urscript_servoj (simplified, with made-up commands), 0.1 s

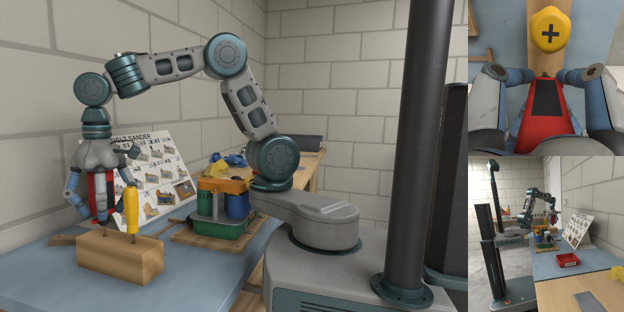R joints 33 -65 21 92 0 67 -9, 543 127 137, 0 0 -100, 75 66 0, 48, tips 0 -35 156, 34 0 157, 0 32 156, -33 0 157. Torso joints 573. Base. Camera 64 668 370, 29 -94 -17, -95 -30 1
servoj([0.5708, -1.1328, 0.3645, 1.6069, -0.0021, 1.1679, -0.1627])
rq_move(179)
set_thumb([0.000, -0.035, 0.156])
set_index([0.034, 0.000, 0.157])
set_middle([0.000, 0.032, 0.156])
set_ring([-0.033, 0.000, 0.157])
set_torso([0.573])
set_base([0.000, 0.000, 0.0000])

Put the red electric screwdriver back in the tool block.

servoj([0.5708, -1.1350, 0.3668, 1.6116, -0.0034, 1.1600, -0.1597])
rq_move(202)
set_thumb([0.000, -0.004, 0.141])
set_index([-0.012, -0.003, 0.128])
set_middle([0.000, -0.011, 0.129])
set_ring([0.013, 0.000, 0.128])
set_base([0.000, 0.000, 0.0003])
